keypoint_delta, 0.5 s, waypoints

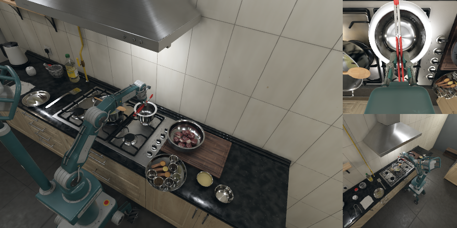R -122 955 1083, 11 97 23, 91 0 -42, 11. Base. Camera 2038, 6 69 72, 100 -9 0

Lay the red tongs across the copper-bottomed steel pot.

R511534525515500499503500497 B500500500
